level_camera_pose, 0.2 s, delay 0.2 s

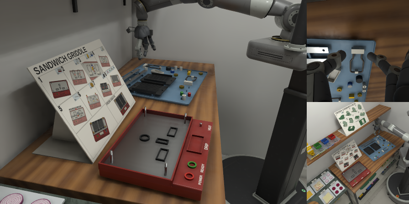R -55 352 1457, 2 100 5, 37 -5 93, 51, tips 0 -41 176, 30 120 161, 0 33 177, -30 120 161. Base. Camera 1301, 1 42 91, 100 -3 0
R486588614502600505537495593051t500500500i500500500m500500500r500500500 B500500500

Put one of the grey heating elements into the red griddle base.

R487590614502600505537495593055t500501500i500505495m500505501r500505495
